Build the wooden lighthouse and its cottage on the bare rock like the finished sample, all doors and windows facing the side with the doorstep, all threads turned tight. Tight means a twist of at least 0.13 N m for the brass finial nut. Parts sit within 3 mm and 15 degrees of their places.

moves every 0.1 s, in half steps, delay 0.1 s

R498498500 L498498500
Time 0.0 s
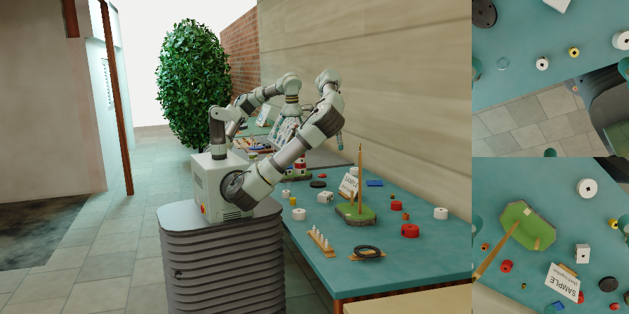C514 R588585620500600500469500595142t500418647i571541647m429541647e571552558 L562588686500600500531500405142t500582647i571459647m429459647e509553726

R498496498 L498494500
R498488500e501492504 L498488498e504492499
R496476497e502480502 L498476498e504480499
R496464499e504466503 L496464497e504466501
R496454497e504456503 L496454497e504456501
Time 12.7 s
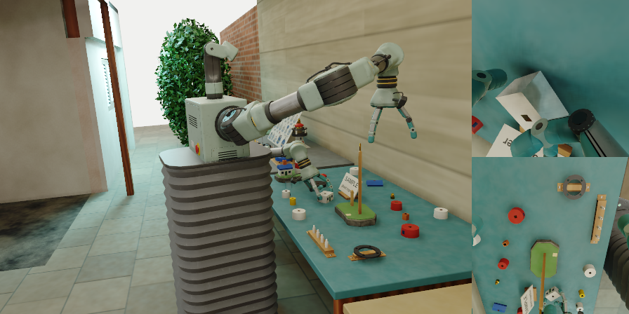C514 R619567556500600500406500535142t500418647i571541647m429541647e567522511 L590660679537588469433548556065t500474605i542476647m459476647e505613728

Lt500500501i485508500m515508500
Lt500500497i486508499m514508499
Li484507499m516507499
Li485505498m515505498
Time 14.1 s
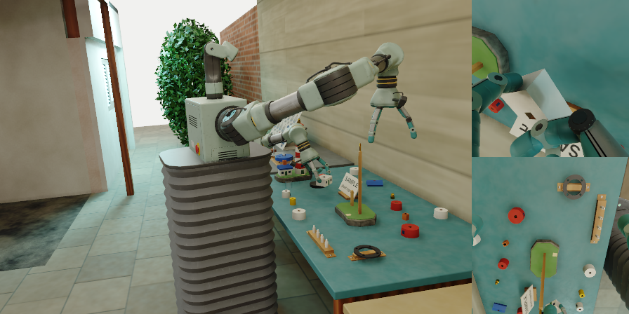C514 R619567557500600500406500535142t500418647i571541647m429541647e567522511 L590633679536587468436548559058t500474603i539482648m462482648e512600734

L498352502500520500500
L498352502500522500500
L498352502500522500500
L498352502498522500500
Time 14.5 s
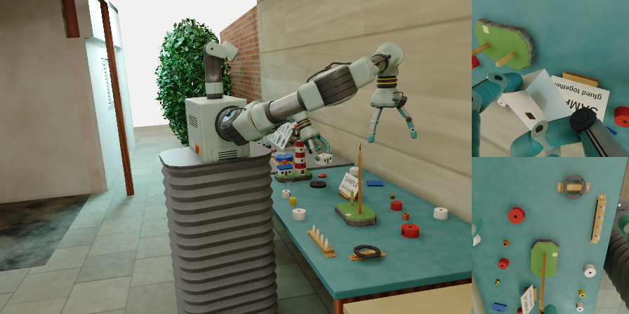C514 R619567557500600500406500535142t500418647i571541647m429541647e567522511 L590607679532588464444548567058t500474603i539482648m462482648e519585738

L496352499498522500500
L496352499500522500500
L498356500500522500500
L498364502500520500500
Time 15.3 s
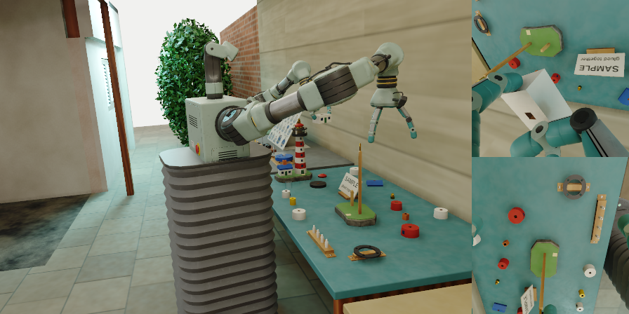C514 R619567556500600500406500535142t500418647i571541647m429541647e567522510 L590566679523588458459548577058t500474603i539482648m462482648e529554737

hold
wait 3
L496498501
hold
hold
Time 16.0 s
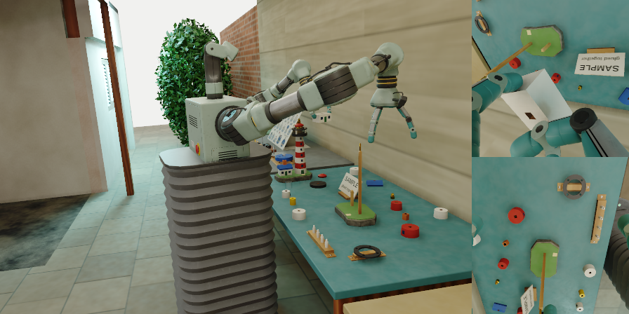C514 R619567557500600500406500535142t500418647i571541647m429541647e567522510 L590566679523588458459548577058t500474603i539482648m462482648e529554737

hold
hold
B500500496
B499501488
B499502479
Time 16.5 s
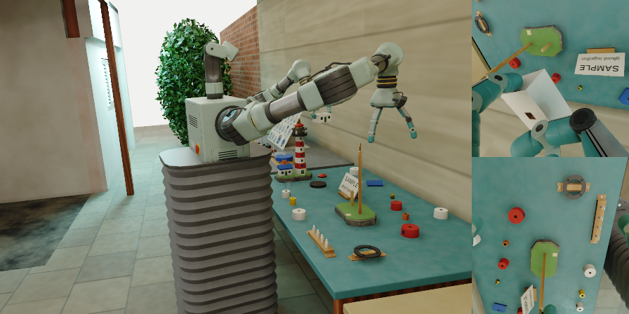C514 R618567555500600500407500536142t500418647i571541647m429541647e565522509 L591566677523588457460548578058t500474603i539482648m462482648e530554736

B499503471
B498503463
B497504455
B497505448
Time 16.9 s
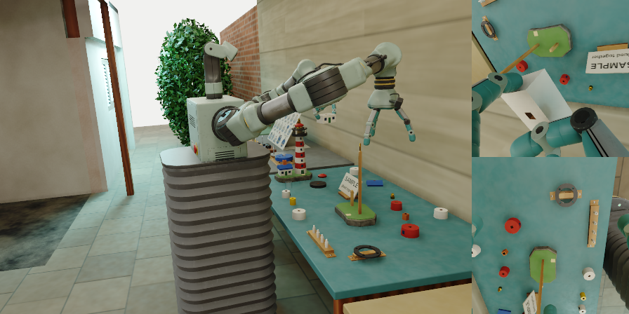C514 R611567544500600500410500544142t500418647i571541647m429541647e552522501 L595566668519588456467548581058t500474603i539482648m462482648e542554731

B497505441
B497506435
B497506430
B497507425
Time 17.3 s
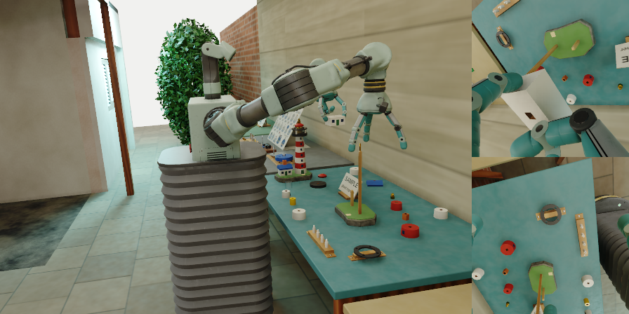C514 R594567522500600500420500559142t500418647i571541647m429541647e528522491 L601566648511588453482548586058t500474603i539482648m462482648e560554718

B496507421
B496508418
B496508417
B496508416
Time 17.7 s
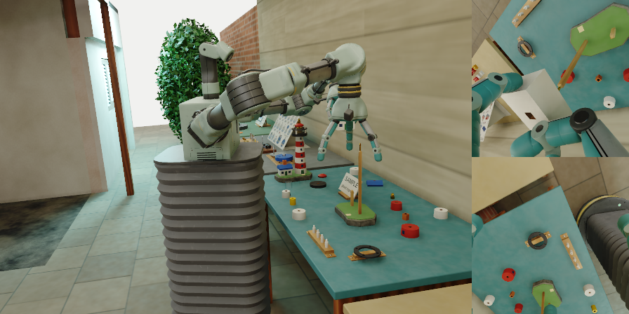C514 R567567499500600500436500577142t500418647i571541647m429541647e495522485 L603566620499588452502548588058t500474603i539482648m462482648e580554698

B496507415
B496507415
B496507417
B496507420
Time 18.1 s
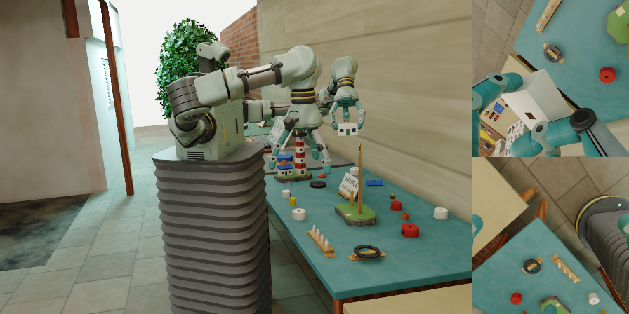C514 R529567481500600500459500591142t500418647i571541647m429541647e460522486 L596566587486588454526548584058t500474603i539482648m462482648e595554672

B496507424
B496507428
B497507432
B497506438
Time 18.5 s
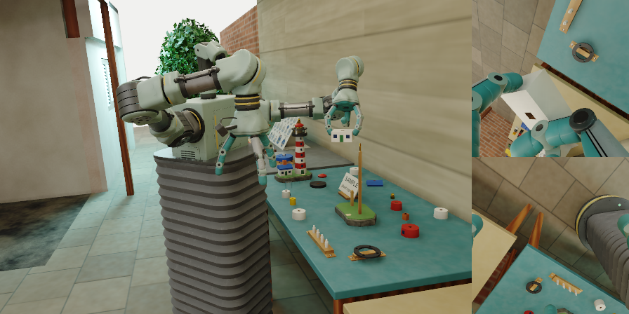C514 R497567475500600500480500598142t500418647i571541647m429541647e430522495 L585566564477588458544548576058t500474603i539482648m462482648e602554647

B497505444
B498504452
B498503459
B498503467
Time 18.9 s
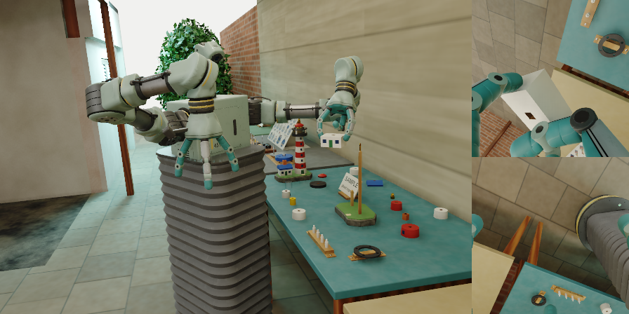C514 R475567475500600500494500600142t500418647i571541647m429541647e412522504 L575566550471588462554548569058t500474603i539482648m462482648e604554630

L500498504 B499502475
B499502484
B499501492
hold
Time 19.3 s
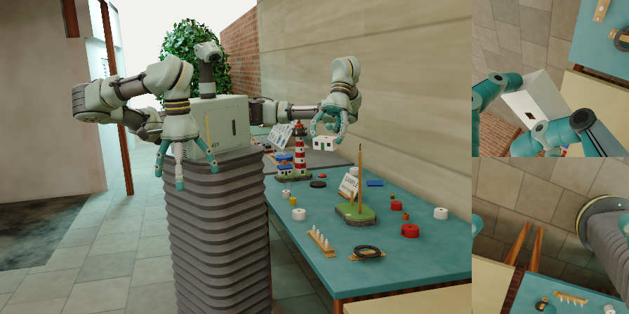C514 R467567476500600500500500600142t500418647i571541647m429541647e405522508 L571566546469588463558548566058t500474603i539482648m462482648e604555623

hold
hold
hold
hold
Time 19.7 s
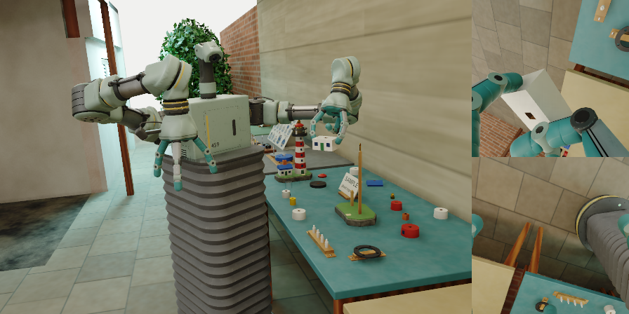C514 R467567476500600500500500600142t500418647i571541647m429541647e405522508 L571566546469588463558548566058t500474603i539482648m462482648e604555623

hold
L513498527500504500500
L530498555500508500500
L548498589500514500500
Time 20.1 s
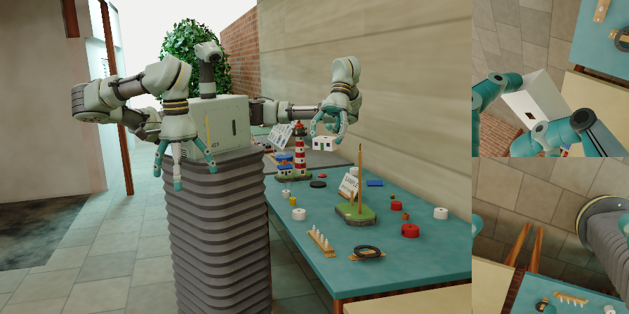C514 R467567476500600500500500600142t500418647i571541647m429541647e405522508 L574566551468588464560548564058t500474603i539482648m462482648e605555627

L561496610500518500500
L567496624500520500500
L570496628499520502500
L570498628500522500500
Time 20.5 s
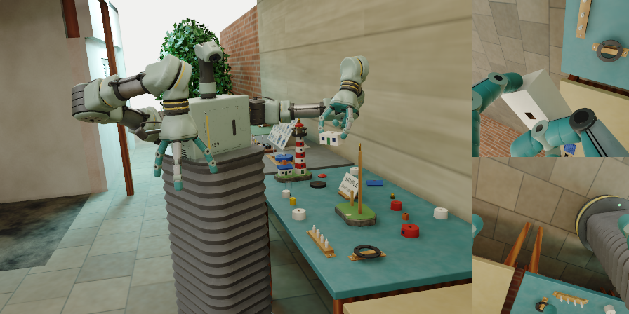C514 R467567476500600500500500600142t500418647i571541647m429541647e405522508 L586566572464587468567549556058t500474603i539482648m462482648e610554646

L570498628502522501500
L570498628502522501500
L570496628500520500500
L570498628500520500500
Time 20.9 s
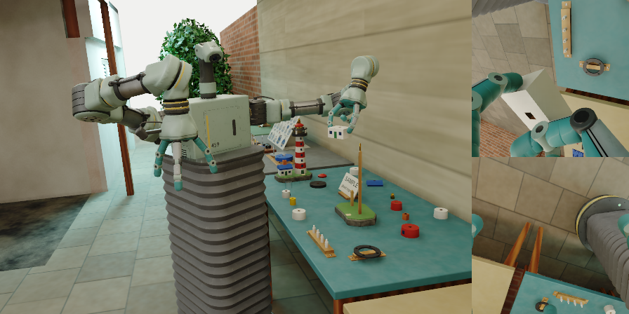C514 R467567476500600500500500600142t500418647i571541647m429541647e405522508 L596566591460587473573549549058t500474603i539482648m462482648e610552667

L570498628500522500500
L568506627503522499500
L565516624501524498500
L563536615501526498500
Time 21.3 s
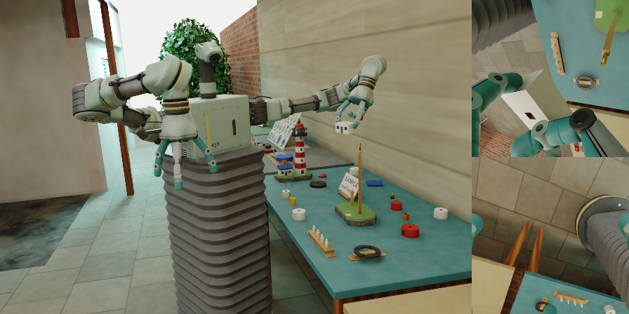C514 R467567476500600500500500600142t500418647i571541647m429541647e405522508 L609568614457587478578549539058t500474603i539482648m462482648e606548683

L557556605500528500500
L548582589500528500500
L536604572500528500500
L525624550501528498500
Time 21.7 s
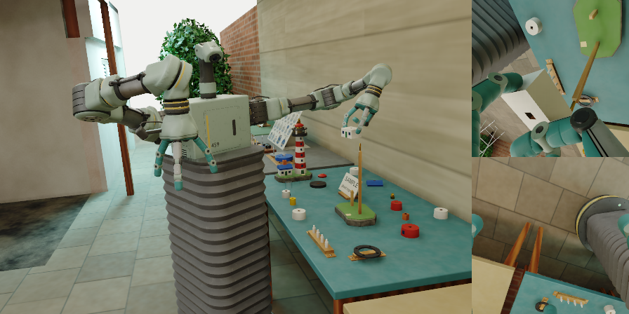C514 R467567476500600500500500600142t500418647i571541647m429541647e406522508 L618583632453587486584549524058t500474603i539482648m462482648e603550692

L515632531501526498500
L506638514501524498500
L500640504501522498500
L497640501501520498500
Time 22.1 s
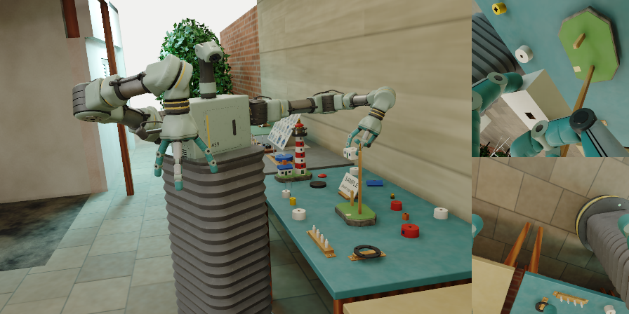C514 R467567476500600500500500600142t500418647i571541647m429541647e406522508 L620605635452587493586549513058t500474603i539482648m462482648e603556693

L498636499500518500500
L497618501498514499500
L497596501
L497558501
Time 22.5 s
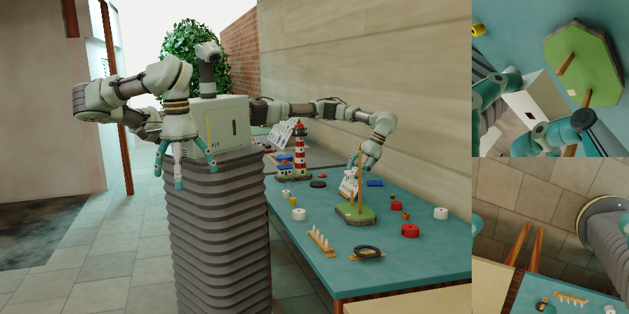C514 R467567476500600500500500600142t500418647i571541647m429541647e406522508 L620629635451587497587549504058t500474603i539482648m462482648e604562690

hold
hold
L497496501
hold
hold
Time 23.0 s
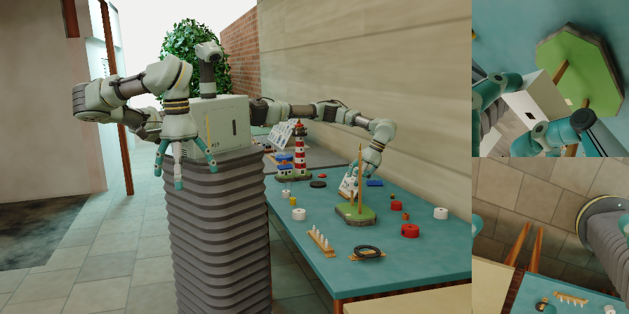C514 R467567476500600500500500600142t500418647i571541647m429541647e406522508 L620631635452587497587548504058t500474603i538482648m462482648e604563689

hold
L496496500
L496494498
hold
hold
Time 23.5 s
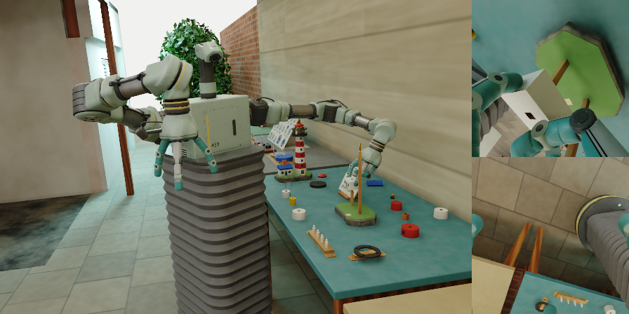C514 R467567476500600500500500600142t500418647i571541647m429541647e406522508 L620630634452587497587548504058t500474603i538482648m462482648e604563689

hold
L496510503501500503500
L496524503500500504500
L496538503500500504500
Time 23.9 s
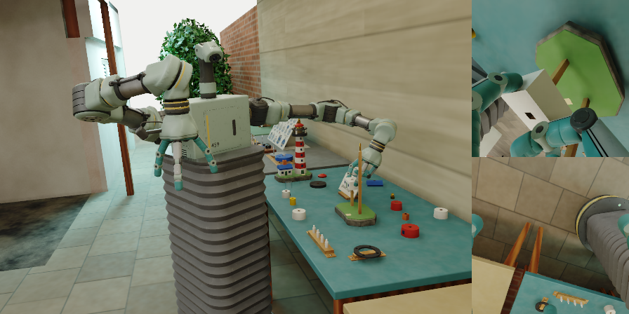C514 R467567476500600500500500600142t500418647i571541647m429541647e406522508 L619633634450587497587550504058t500474603i538482648m462482648e604564689

L498544504
L499560502
L499572502
L497576501500500500500
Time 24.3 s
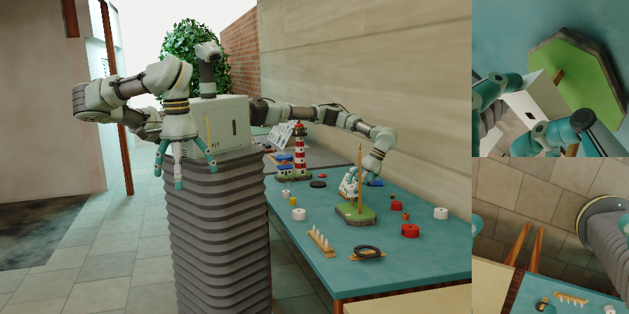C514 R467567476500600500500500600142t500418647i571541647m429541647e406522508 L620643635449586497586551504058t500474603i539482648m462482648e605568686

L496564503
L497540501
hold
L497502501
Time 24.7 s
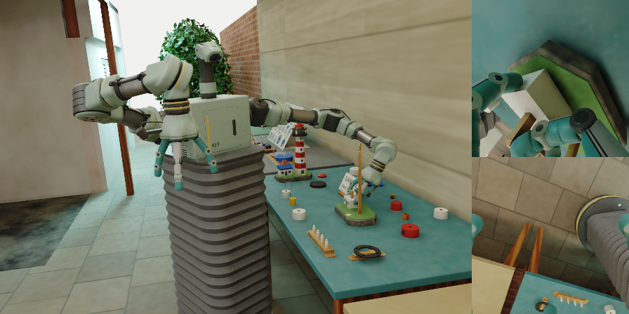C514 R467567476500600500500500600142t500418647i571541647m429541647e406522508 L620651635449586497586551504058t500474603i539482648m462482648e605572683

hold
hold
Lt500499505i510494500m490494500
Li519489499m481489499
Lt500500504i519489499m481489499
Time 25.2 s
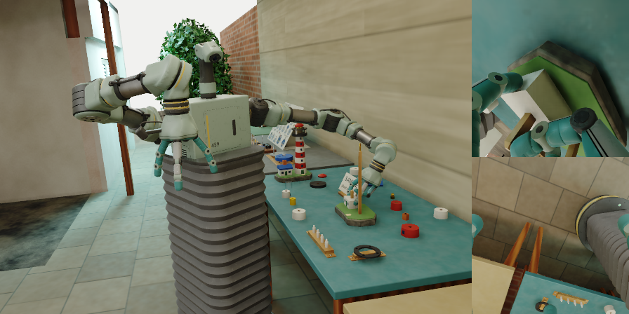C514 R467567476500600500500500600142t500418647i571541647m429541647e406522508 L620652635449586497586551504063t500473605i541480648m459480648e605572683

Li517489498m483489498
Li504495499m496495499
Li498498499m502498499
Li495501500m505501500
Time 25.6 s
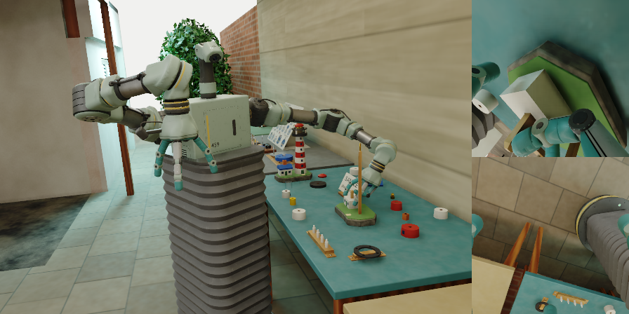C514 R467567476500600500500500600142t500418647i571541647m429541647e406522508 L619652635449586497586551504089t500474608i557469647m443469647e605572684

Lt500500496i496501500m504501500
Lm502500500
Lt500501496
hold
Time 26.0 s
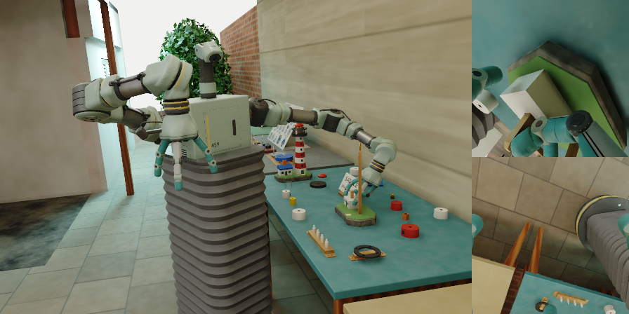C514 R467567476500600500500500600142t500418647i571541647m429541647e406522508 L620652635449586497586551504083t500474603i554469647m446469647e605572684

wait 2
E502500
E517503
Lt500499501 E545509
E580516
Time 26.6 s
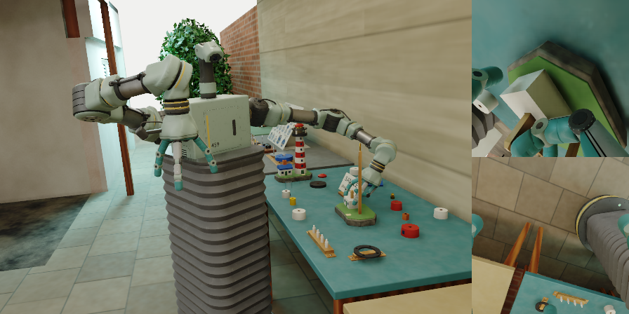C514 R467567476500600500500500600142t500418647i571541647m429541647e406522508 L620652635449586497586551504084t500474604i554469647m446469647e605572684

Lt500499502 E611522
E632526
E639527
Lt500501498 E632526
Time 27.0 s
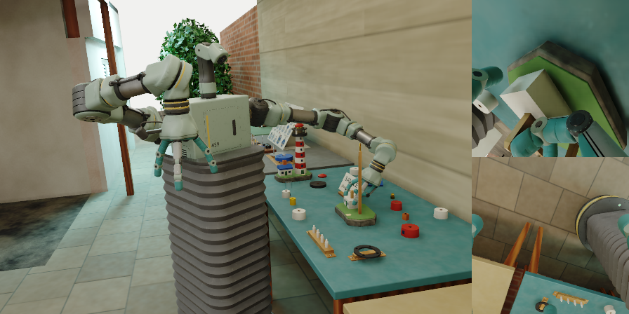C514 R467567476500600500500500600142t500418647i571541647m429541647e406522508 L620652635449586497586551504084t500473605i554469647m446469647e605572684

Lt500501497 E610521
E576515
hold
hold
